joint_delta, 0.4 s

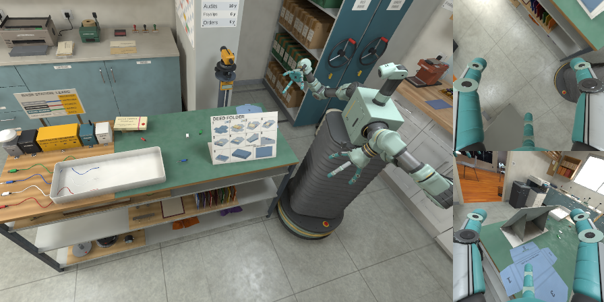R joints 19 48 20 115 -94 92 -140, 440 -280 327, 43 88 -20, 87 -46 -17, 142, tips 0 -82 147, 71 41 147, -71 41 147. L joints 56 110 -20 141 -105 105 -72, 274 413 339, 41 5 -91, 18 -98 3, 142, tips 0 82 147, 71 -41 147, -71 -41 147. Torso joints 382. Base. Camera 795 1129 1162, 0 -67 -74, -99 -10 10

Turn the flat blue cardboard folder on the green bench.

R500500501502500499502500 L502501498500501499499500 B507477569
